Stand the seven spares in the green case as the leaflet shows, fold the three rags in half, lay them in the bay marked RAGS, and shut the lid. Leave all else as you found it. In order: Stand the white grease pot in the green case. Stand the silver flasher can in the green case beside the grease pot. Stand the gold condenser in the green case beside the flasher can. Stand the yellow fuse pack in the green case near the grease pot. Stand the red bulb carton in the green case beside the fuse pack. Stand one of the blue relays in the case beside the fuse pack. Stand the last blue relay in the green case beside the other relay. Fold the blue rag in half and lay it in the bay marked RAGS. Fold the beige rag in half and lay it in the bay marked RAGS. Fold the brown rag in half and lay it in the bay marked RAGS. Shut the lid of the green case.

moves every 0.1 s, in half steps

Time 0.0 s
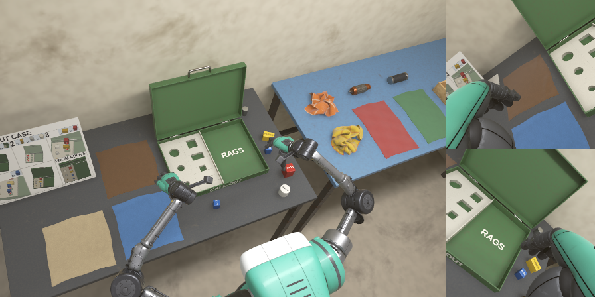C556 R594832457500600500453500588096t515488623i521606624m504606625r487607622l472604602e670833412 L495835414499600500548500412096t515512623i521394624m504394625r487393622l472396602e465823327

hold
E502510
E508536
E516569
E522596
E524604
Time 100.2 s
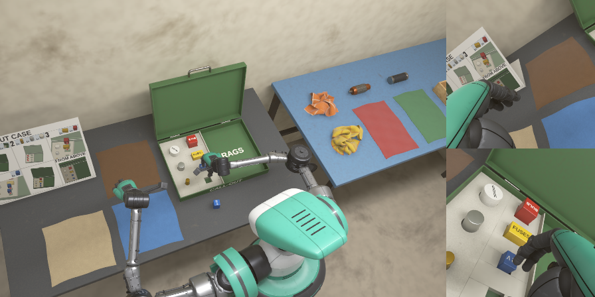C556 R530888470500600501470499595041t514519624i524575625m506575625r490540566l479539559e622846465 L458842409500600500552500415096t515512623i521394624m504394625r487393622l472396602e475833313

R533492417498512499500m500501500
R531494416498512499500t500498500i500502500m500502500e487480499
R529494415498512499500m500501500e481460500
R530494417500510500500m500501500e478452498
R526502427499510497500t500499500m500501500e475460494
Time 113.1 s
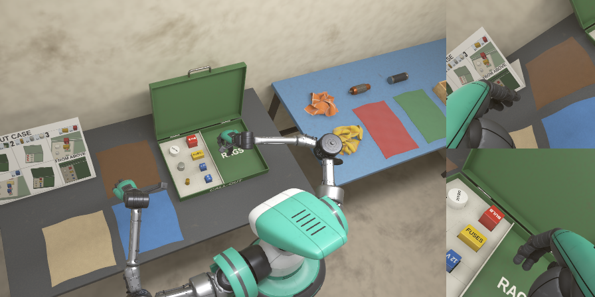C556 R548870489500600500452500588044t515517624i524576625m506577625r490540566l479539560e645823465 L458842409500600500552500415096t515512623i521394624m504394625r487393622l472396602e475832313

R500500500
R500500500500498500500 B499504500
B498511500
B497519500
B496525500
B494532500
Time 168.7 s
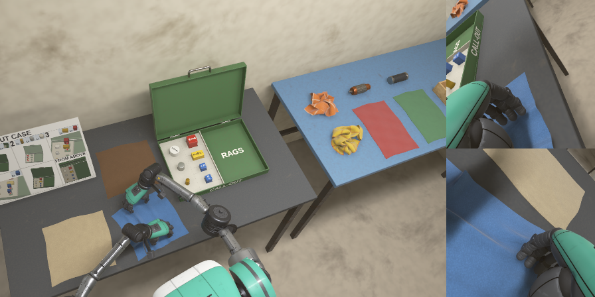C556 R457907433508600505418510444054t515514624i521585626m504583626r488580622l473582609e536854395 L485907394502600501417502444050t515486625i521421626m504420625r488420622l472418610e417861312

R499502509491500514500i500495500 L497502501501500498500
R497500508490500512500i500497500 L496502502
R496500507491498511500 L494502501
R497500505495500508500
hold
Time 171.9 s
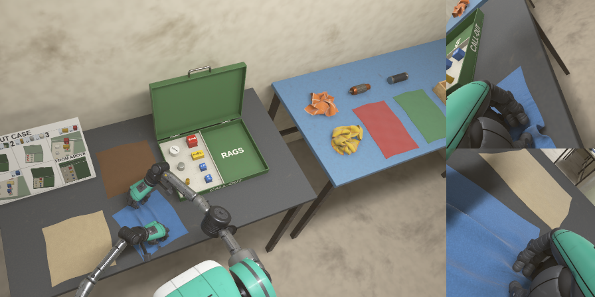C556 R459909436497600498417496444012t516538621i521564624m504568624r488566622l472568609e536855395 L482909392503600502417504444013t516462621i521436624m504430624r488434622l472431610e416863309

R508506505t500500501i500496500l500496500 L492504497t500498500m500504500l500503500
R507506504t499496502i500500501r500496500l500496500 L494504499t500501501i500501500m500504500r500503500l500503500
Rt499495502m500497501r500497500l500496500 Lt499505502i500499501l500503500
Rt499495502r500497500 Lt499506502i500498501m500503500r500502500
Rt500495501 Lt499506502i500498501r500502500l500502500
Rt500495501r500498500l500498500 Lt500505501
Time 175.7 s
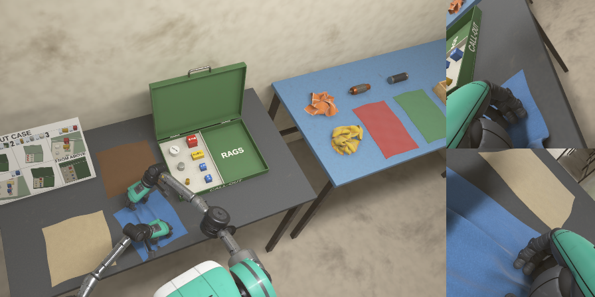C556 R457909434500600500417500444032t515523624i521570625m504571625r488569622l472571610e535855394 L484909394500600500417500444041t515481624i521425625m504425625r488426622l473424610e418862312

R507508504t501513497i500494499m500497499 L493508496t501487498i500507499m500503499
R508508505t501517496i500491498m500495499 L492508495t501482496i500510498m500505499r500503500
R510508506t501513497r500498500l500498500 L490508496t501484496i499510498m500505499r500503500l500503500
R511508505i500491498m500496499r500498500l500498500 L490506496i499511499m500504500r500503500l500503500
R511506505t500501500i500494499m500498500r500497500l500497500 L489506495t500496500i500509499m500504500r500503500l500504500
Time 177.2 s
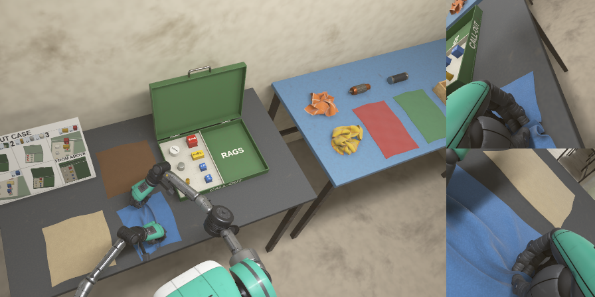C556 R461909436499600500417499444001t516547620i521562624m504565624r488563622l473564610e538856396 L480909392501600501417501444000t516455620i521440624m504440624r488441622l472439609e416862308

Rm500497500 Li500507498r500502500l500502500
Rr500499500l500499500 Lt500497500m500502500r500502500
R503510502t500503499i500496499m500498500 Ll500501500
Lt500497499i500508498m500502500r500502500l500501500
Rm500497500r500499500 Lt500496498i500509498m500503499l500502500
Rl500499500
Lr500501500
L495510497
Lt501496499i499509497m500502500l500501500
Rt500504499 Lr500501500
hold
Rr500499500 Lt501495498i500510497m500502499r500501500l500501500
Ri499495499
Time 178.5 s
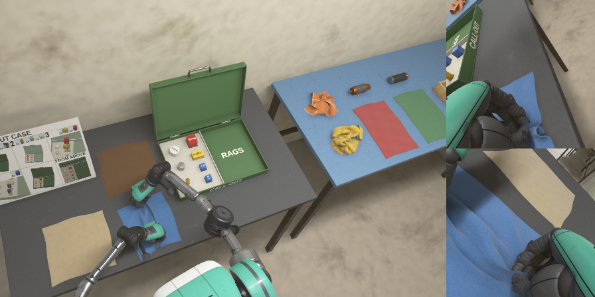C556 R461909436499600500417499444000t516548620i521562624m504563624r488560622l473563610e538856396 L480909392501600501417502444000t516454620i521440625m504443624r488446622l472444609e415862308

R503508502m500497499l500499500 L496508500
R503506502 L497506498m500502499r500501500
R503500502i500495499m500496499 L497500498
R503496502t501504498 L497496498
R502490501t501505498r500499500 L497490498
R500484500i500495498l500499500 L498484499
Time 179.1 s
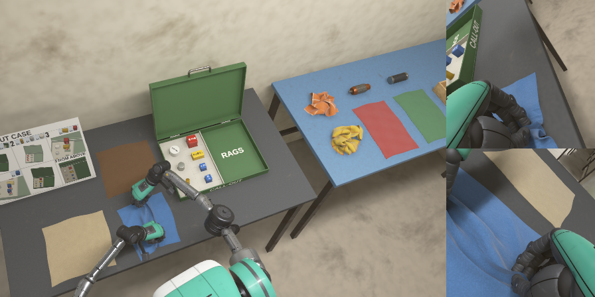C556 R461908436500600500417500444000t516547621i521561624m504561624r488560622l473562609e539856396 L479908392500600500417500444000t516455621i522442625m504444624r488447622l472445609e415862308

R501478498 L500478500m500502500
R501474498 L502474501
R500470500 L503468499t500494498i499509497
R500464500 L501464498
R500460500 L500460500l501501500
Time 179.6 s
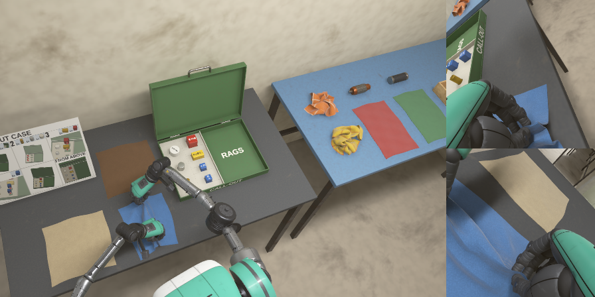C556 R461900436500600500417500444000t516548620i521561624m504562624r488559622l473561609e540853397 L479900392500600500417500444000t516455621i521442625m504445624r488447622l472445609e415859309

R500456500 L500456500t501493498m500502499r500501500
R500452500 L500450500i499510497
R500450500 L500450500
R501450498 L501450498t501493497r500501500l500501500
R500450500 L503450499t501492497i499511496m501503499
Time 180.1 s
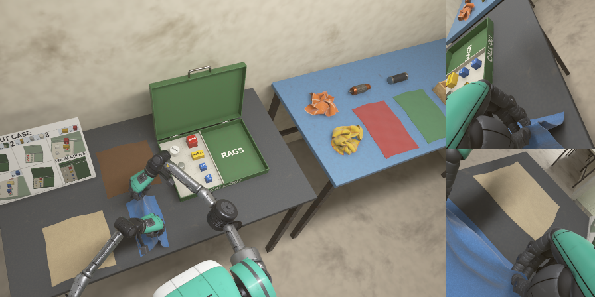C556 R461889436500600500417500444000t516548620i521561624m504562624r488559622l473561609e541848399 L479889392500600500417500444000t516455621i521442626m504445624r488448622l473446609e414855310

R500452500 L501450498498500499500e497474508
R500452500 L500450500e497472508
R501452498 L499450502
R500450500 L502450501
R500454500 L501454498
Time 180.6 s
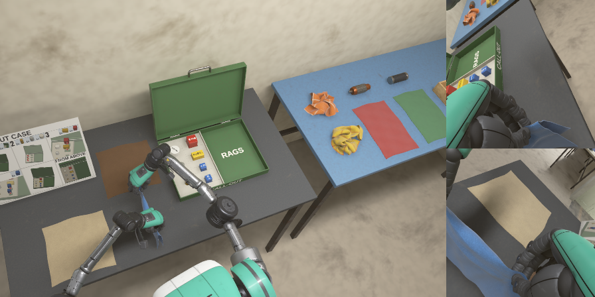C556 R461876437500600500417500444000t516548620i521561624m504562624r488559622l473561609e540843399 L480876392500600500417500444000t516455621i521442626m505445624r488448622l473446609e414849312

R500458500 L501460498
R501472498 L500472500
R500486500 L500486500
hold
hold
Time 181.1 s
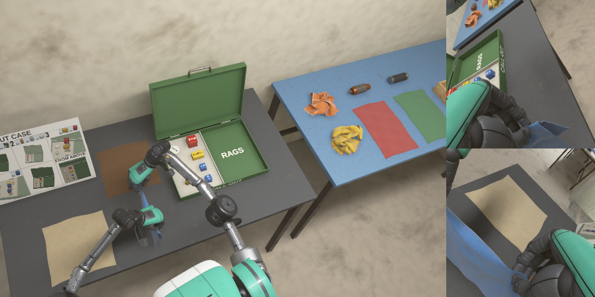C556 R461871437500600500417500444000t516548620i521561624m504562624r488559622l473561609e539839399 L479871392500600500417500444000t516455621i521442626m505445624r488448622l473446609e414846313

hold
R501498498
hold
hold
R500500500
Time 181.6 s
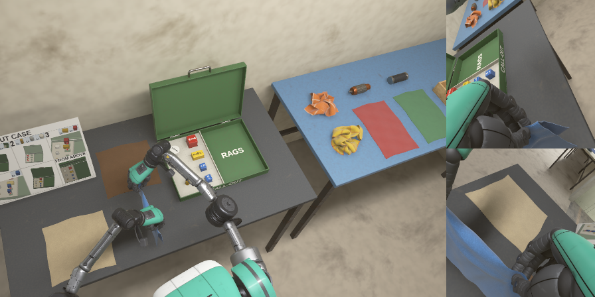C556 R461871436500600500417500444000t516548620i521561624m504562624r488559622l473561609e539839399 L479871392500600500417500444000t516455621i521442626m505445624r488448622l473446609e414846313

hold
L500498500
hold
hold
hold
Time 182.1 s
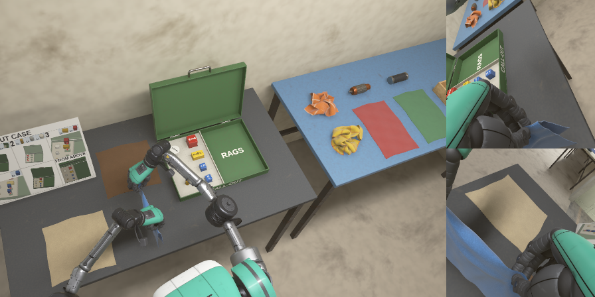C556 R461871436500600500417500444000t516548620i521561624m504562624r488559622l473561609e539839399 L479871392500600499417500444000t516455621i521442626m505445624r488448622l473446609e414846313

hold
hold
hold
hold
R500492500500502500500 L500492500500504500500
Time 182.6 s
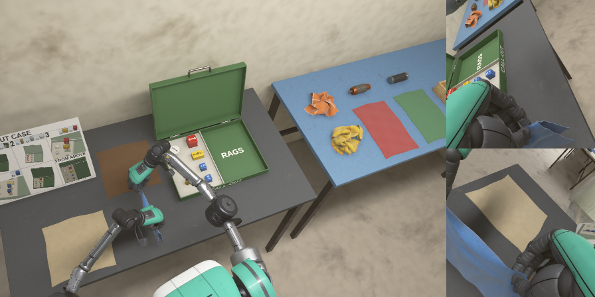C556 R461871436500600500417500444000t516548620i521561624m504562624r488559622l473561609e539839399 L479871392500600499417500444000t516455621i521442626m505445624r488448622l473446609e414846313

R499482502500506500500 L499484502500506500500
R498474503500510500500 L498474503502508501500
R499468506500512500500 L499468506502510501500
R499466506500512500500 L499464506500512500500
R499466506500512500500 L499466506500512500500
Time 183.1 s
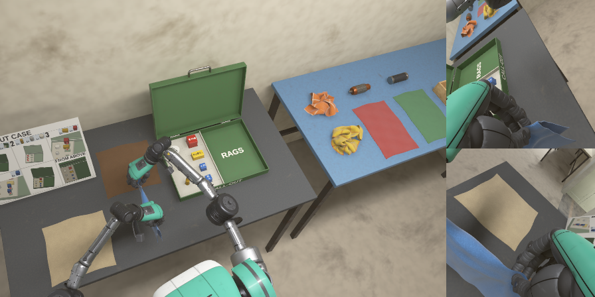C556 R461864438500600500412500452000t516548620i521561624m504562624r488559622l473561609e540836399 L479864393500600500413500451000t516455621i521442626m505445624r488448622l473446609e416844316

R497470505502510501500 L498470503500510500500
R497474505502510501500 L498474503500508500500
R498480503500508500500 L499480502500506500500
R499484502 L501486503500504500500
R500492500500502500500 L499492502
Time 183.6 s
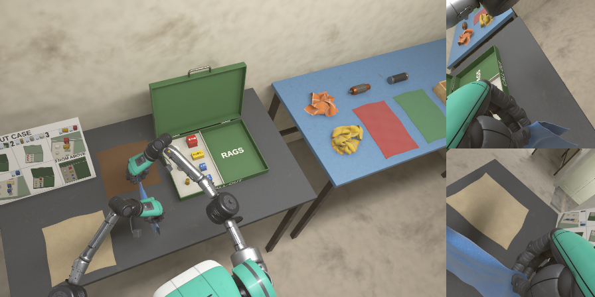C556 R460858439500600500409500457000t516548621i521561624m504562624r488559622l473561609e540833399 L479859394500600500410500456000t516455621i521442626m505445624r488448622l473446609e417841319

hold
hold
hold
hold
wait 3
B501497500
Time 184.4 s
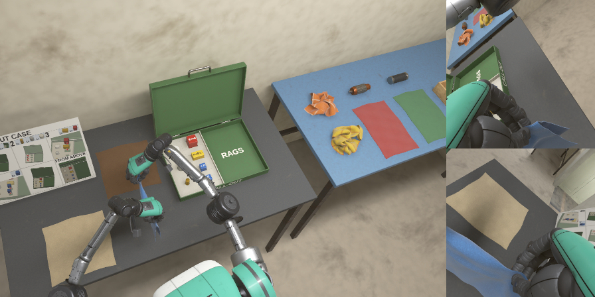C556 R460858439500600500409500458000t516548621i521561624m504562624r488559622l473561609e540834399 L478858394500600500410500456000t516455621i521442626m505445624r488448622l473446609e417841319

B503490500
B505480500
B508470500
L508500505 B511460500
B514452501
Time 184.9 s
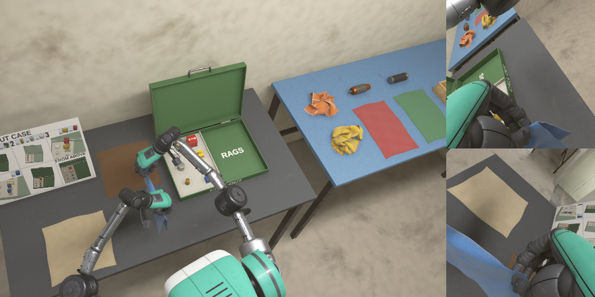C556 R470858449500600500409500458000t516548621i521561624m504562624r488559622l473561609e548834408 L488858404500600500410500456000t516455621i521442626m505445624r488448622l473446609e425841327

B515444501
B517439501
B518434500
B519431500
B519430500
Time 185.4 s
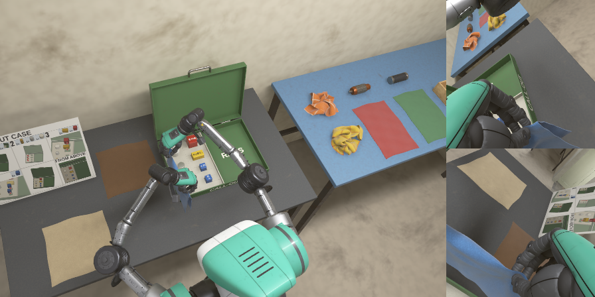C556 R492858474500600500409500458000t516548621i521561624m504562624r488559622l473561609e570834432 L511858429500600500410500456000t516455621i521442626m505445624r488448622l473446609e447841351

B519430501
B519432500
B518435500
B516440500
B514446501
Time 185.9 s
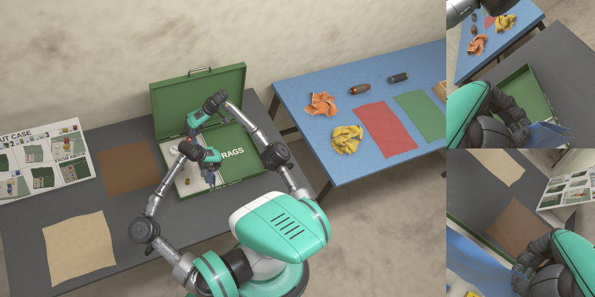C556 R516859500500600500409500458000t516548621i521561624m504562624r488559622l473561609e593834458 L534859455500600500410500456000t516455621i521442626m505445624r488448622l473446609e471841377

B513454501
B511463500
B508472500
B504482500
hold
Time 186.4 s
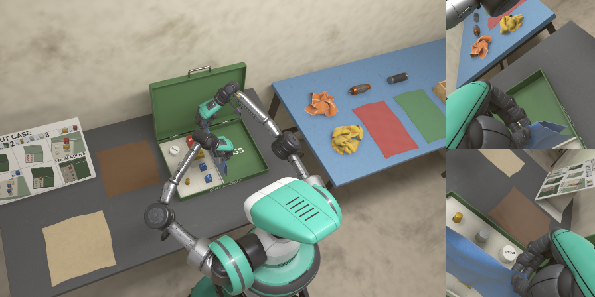C556 R526859512500600500410500457000t516548621i521561624m504562624r488559622l473561609e606834472 L545859467500600499410499456000t516455621i521442626m505445624r488448622l473446609e483841391

hold
hold
hold
hold
hold
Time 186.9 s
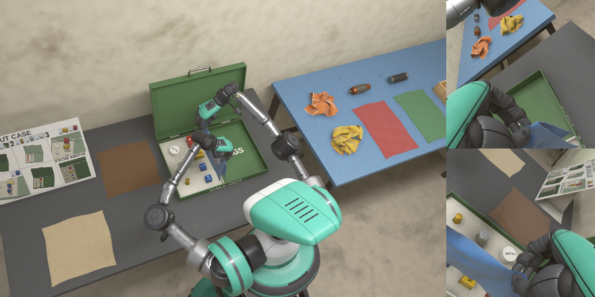C556 R526858511500600500410500457000t516548621i521561624m504562624r488559622l473561609e606834471 L544858466500600500410500456000t516455621i521442626m505445624r488448622l473446609e484841390

hold
hold
hold
hold
hold
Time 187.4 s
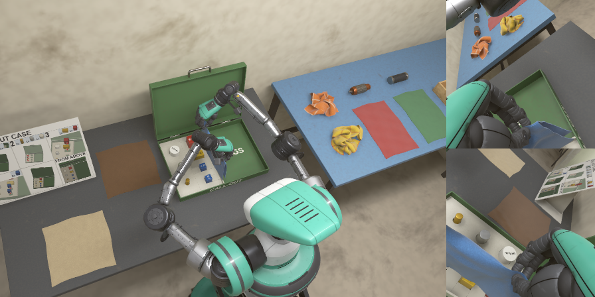C556 R526858511500600500410500457000t516548621i521561624m504562624r488559622l473561609e606834472 L544858466500600500410500456000t516455621i521442626m505445624r488448622l473446609e484841391

hold
hold
hold
hold
hold
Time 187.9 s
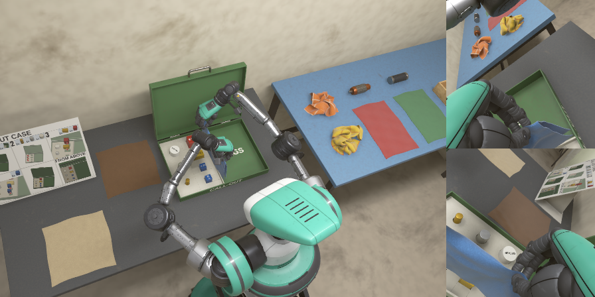C556 R526858511500600500410500457000t516548621i521561624m504562624r488559622l473561609e606834472 L544858466500600500410500456000t516455621i521442626m505445624r488448622l473446609e484841391

hold
hold
hold
hold
hold
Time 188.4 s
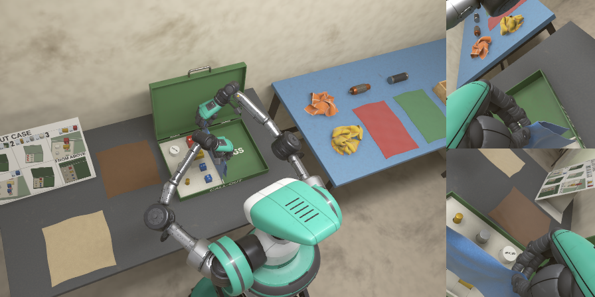C556 R526858511500600500410500457000t516548621i521561624m504562624r488559622l473561609e606834472 L544858466500600500410500456000t516455621i521442626m505445624r488448622l473446609e484841391

hold
hold
hold
hold
hold
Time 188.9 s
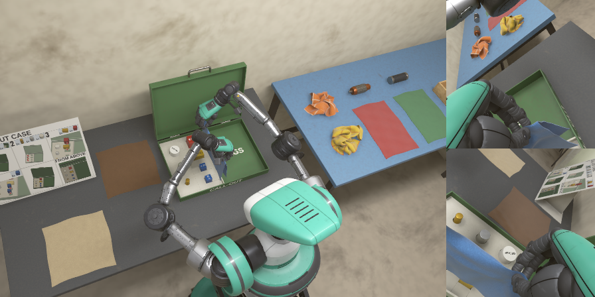C556 R526858511500600500410500457000t516548621i521561624m504562624r488559622l473561609e606834472 L544858466500600500410500456000t516455621i521442626m505445624r488448622l473446609e484841391

hold
hold
hold
hold
R502500501 L502500501
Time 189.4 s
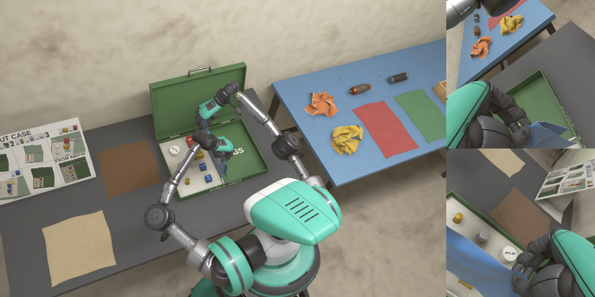C556 R526858511500600500410500457000t516548621i521561624m504562624r488559622l473561609e606834472 L544858466500600500410500456000t516455621i521442626m505445624r488448622l473446609e484841391

R503506507 L503506507
R508514514500502500500 L508516514500502500500
R510524521 L512524522
R514530526500504500500 L514530526500502500500
R515532528 L515532528500502500500
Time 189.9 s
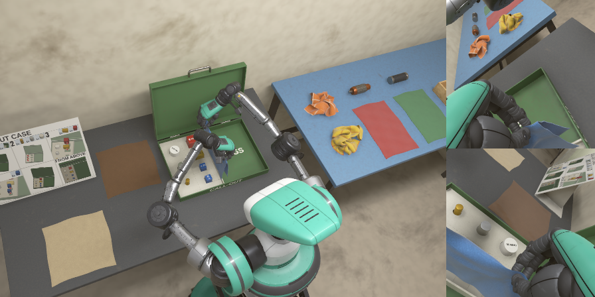C556 R528864515500600500409500459000t516548621i521561624m504562624r488559622l473561609e606835472 L547864471500600500410500457000t516455621i521442626m505445624r488448622l473446609e486843393

R515530528500504500500 L515532528500504500500
R514532526 L514532526
R514534523500502500500 L515534521502502501500
R513538517 L515538517
R514538511 L516538512
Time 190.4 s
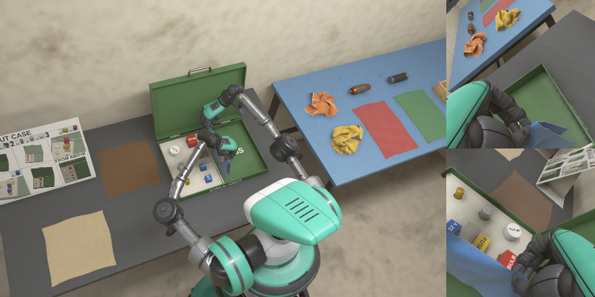C556 R532873521500600499408500461000t516548621i521561624m504562624r488559622l473561609e605836471 L551873477500600500409500459000t516455621i521442626m505445624r488448622l473446609e491846398

R518538509 L516538508
R521538508 L519538507
R524536511501502503500 L522536509499500502500
R529532511 L529532511
R532528513498500503500 L534530514500500504500e522500518
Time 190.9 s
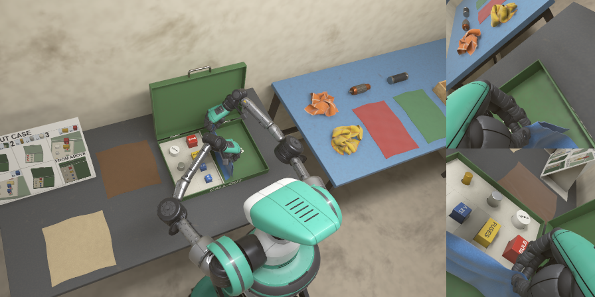C556 R538882524499600500408499461000t516548621i521561624m504562624r488559622l473561609e611843473 L556882479499600499409499459000t516455621i521442626m505445624r488448622l473446609e494850400

R535526513497500505500 L535528513500500504500
R535526513497500505500 L535526513498500506500
R534524514498500506500 L532524513497500505500
R521516508 L522514509
R508506503499500502500
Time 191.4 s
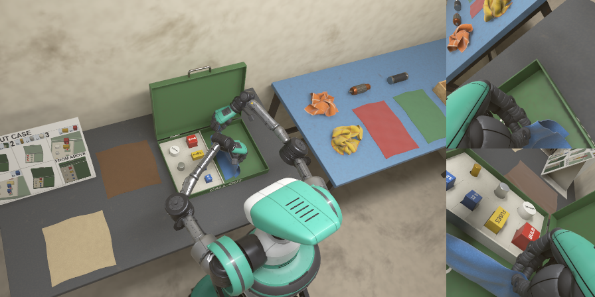C556 R545888527494600498408494461000t516548621i521561624m504562624r488559622l473561609e618848475 L564887482495600497409494460000t516455621i521442626m505445624r488448622l473446609e501850405

hold
hold
hold
hold
R502498501
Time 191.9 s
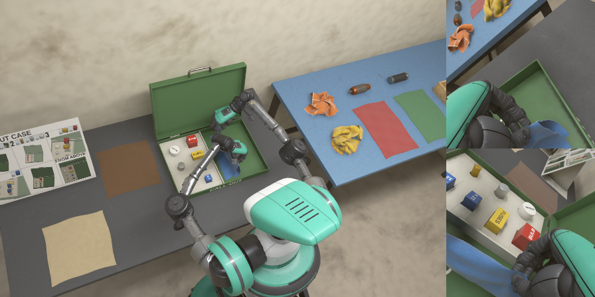C556 R545887527495600498408494461000t516548621i521561624m504562624r488559622l473561609e618847475 L563887482495600498409494459000t516455621i521442626m505445624r488448622l473446609e501850405

R502498501
hold
hold
R508504503499500502500 L508506503499500502500
R517512506498500503500 L517512506500500504500
R527520510498500506500 L527518510498500506500
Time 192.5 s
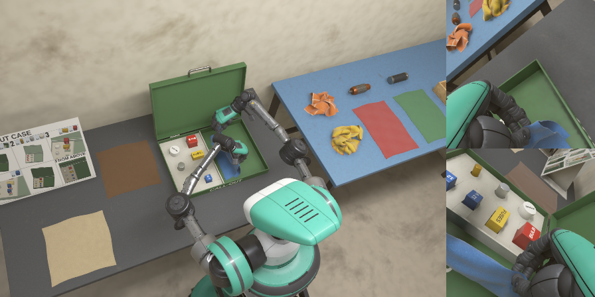C556 R545888527494600497408493461000t516548621i521561624m504562624r488559622l473561609e618848475 L564888482494600497409494460000t516455621i521442626m505445624r488448622l473446609e502850406

R532524513498500506500 L533522511497500508500
R535524513497500508500 L535524513497500508500
R533524511496500507500 L533526511498500506500
R532526513497500505500 L532524513497500505500e534488517
R530526512497500505500 L532526513497500505500e535478520
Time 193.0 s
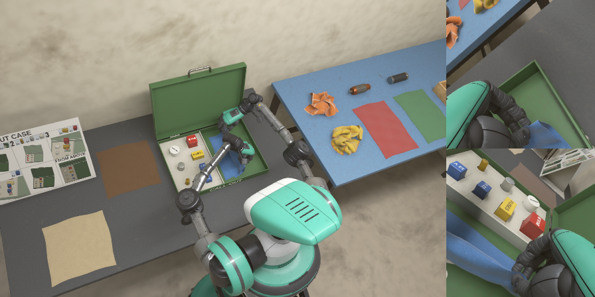C556 R554895531488599495409487461000t516548621i521561624m504562624r488559622l473561609e623851475 L572895486488599495409487460000t516455621i521442626m505445624r488448622l473446609e511850411

R530528512498500506500 L532524513498500506500e537474521
R532528513498500506500 L531528510498500506500e538482519
R532526513497500508500 L532526513497500508500
R530526512497500508500 L530526512497500508500
R527524510 L529524511
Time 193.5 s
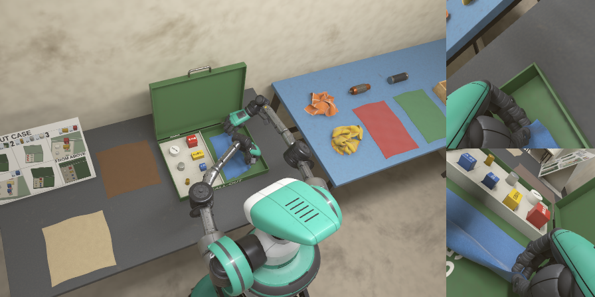C556 R562902534481598493410480462000t516548621i521561624m504562624r488559622l473561609e624853475 L580902489482598492410480460000t516455621i521442626m505445624r488448622l473446609e522846415

R524520511499500502500 L525520509
R517514506 L519514507
R511508505 L512510503
R506504502
L503502499
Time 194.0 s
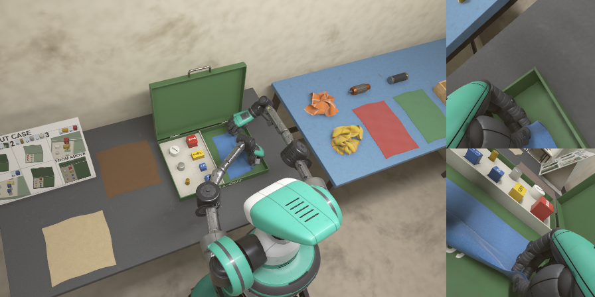C556 R566905535480598492410479462000t516548621i521561624m504562624r488559622l473561609e620852474 L584905491481598492411480460000t516455621i521442626m505445624r488448622l473446609e528848416

hold
hold
R500498500502500497500 L500498500501500498500t501492497
R500498500502500494500i500495499 L497496501502500497500t500496498i500508497m500501499r500498500l500498500
R500498500503500492500t500503499i500496499 L497496501503500495500t500505502i500503499m499497501r500494500l500494500
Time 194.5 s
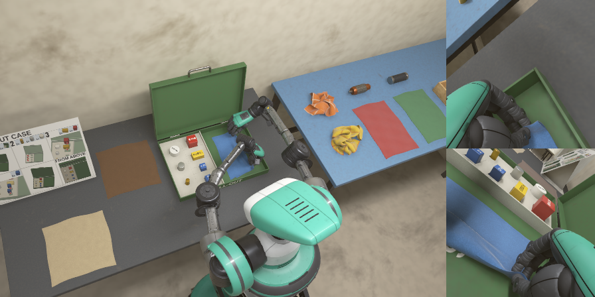C556 R566905535482598493410481462000t516548621i521561624m504562624r488559622l473561609e621852474 L584905491482598492410480460000t516455621i521442626m505445624r488448622l473446609e527848416

R498496499503500492500t500502499m500498500 L498498499503500492500t499511503i500499500m499496501r500493500l499492500
R498498499504500493500t499498500i500497499m500499500r500501500l500501500 L498498499503500492500t499514503i500495500m500493501r500493499l499491500
R498498499504500493500t499489502i500500501m500501500r500503500l500504500 L500498500503500492500t500508501i500497500m500497500r500496500l500497500
R498498499504500493500t499483504i500504501m500504501r500506500l500507500 L500498500504500493500t500508500i500494500m500494500r500493500l501494500
R500498500503500492500t499486503i500504501m500503501r500504500l500504500 L498498499504500493500t500502500i500499500m500498500r500497500l501498500
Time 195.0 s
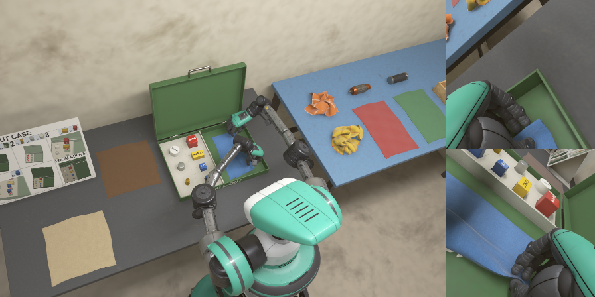C556 R566905535489599496409488461010t516538623i521562625m504563625r488562622l472565610e624853475 L584905491488599495409488460015t515468624i521438625m504438625r488438622l472436609e523850415

R500498500503500492500t499488501i500506500m500505500r500506500l500506500 L498496499503500492500t500506500i500494500m500494500r500494500l500494500
R498496499502500494500t500493500m500504500 L498496499503500492500
R503494499502500494500 L502494501503500492500l500496500
R506490502504500493500 L506492502503500492500
R510486504505500492500 L510486504503500492500
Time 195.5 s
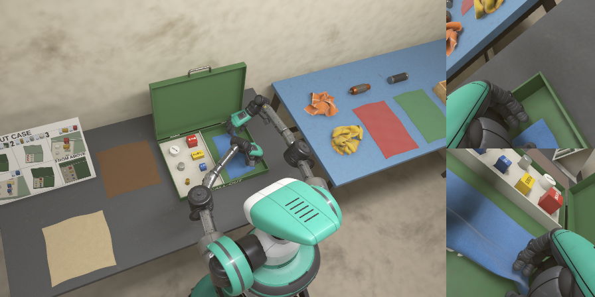C556 R566904536495600498408495461027t515526624i521568625m504568625r488568622l472570610e624852475 L585904491495600498409495460027t515474624i521432625m504432625r488432622l473430609e521851414

R510480504504500490500t500499500i500502500m500501500r500502500l500501500 L510482504505500492500t500501500i500498500m500498500r500498500l500499500
R506470502 L508470503e493486500
R503460499t500498500i500502500m500502500r500502500l500502500 L500462500t500503500i500498500m500498500r500497500l500498500e491472504
R498454496501500498500 L498454496t500502500l500498500e487468501
R489454491t500496500i500503500m500503500r500503500l500503500 L489454491t500503500i500498500m500498500r500498500l500497500e481476497
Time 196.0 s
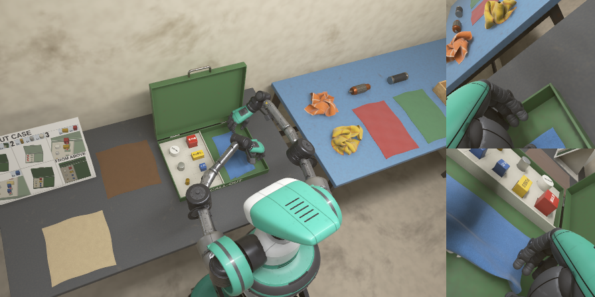C556 R568896536500600500408500461031t515524624i521570625m504570625r488570622l472572610e627849476 L586896492499600500409499460031t515476624i521430625m504430625r488429622l472428609e518847414

R476456482500500500500 L477452483i500498500m500498500r500498500e466474490
R464456475t500497500i500503500m500503500r500503500l500503500 L463454476t500503500i500497500m500497500r500498500l500498500e450464482
R458456469t500498500l500503500 L457456470t500503500i500497500m500497500r500498500l500497500e446464480
R458454469t500497500i500503500m500503500r500503500l500503500 L458456469498500499500r500498500e448472477
R458454469m500503500l500503500 L458454469t500503500i500497500m500497500r500497500l500497500e451480473
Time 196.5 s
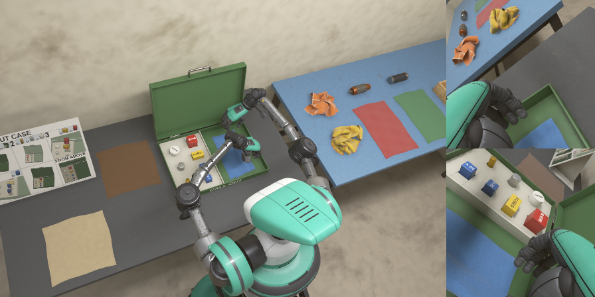C556 R559885530500600500408500461039t515520624i521574625m504574625r488575622l472577610e628847476 L578885486499600500409499459039t515480624i521426625m504426625r488426622l472424609e507840410

R458458469t500497500i500503500m500503500r500503500 L460456470e457482475
R461460473m500502500l500502500 L462458474t500503500i500497500m500497500r500497500l500497500e463484476
R467464477t500498500i500502500m500502500r500502500l500502500 L467466477e467486477
R476474482 L476474482r500498500
R482482487 L484480488
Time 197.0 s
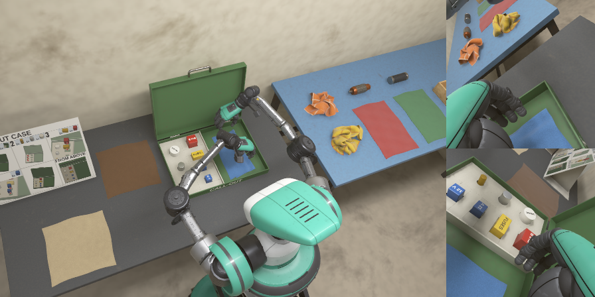C556 R550876524500600500408500461046t515517624i521577625m504578625r488578622l472580610e625844476 L569876479499600500409499459046t514483624i521423625m504423625r488422622l472420609e498836404

L493490493t501501500
R498496499
hold
hold
L502516504
